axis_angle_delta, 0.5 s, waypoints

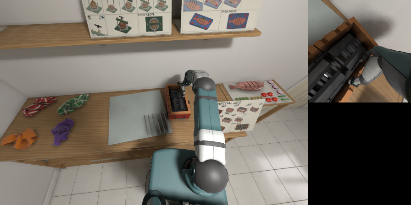R 703 0 137, -44 -11 -89, 88 15 -46, 44, tips 15 6 124, 15 87 125, 6 44 74. Base. Head 7 55. Camera 12 182 953, 57 7 -82, 12 -99 0

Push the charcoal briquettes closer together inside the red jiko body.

position: -0.3 1.7 2.6; rotation: 0.60 -0.11 -0.79 0.4; thumb: 0.0 0.0 0.0; index: 0.0 0.1 0.0; middle: -0.1 0.0 0.0
base: 0.0 0.0 0.0
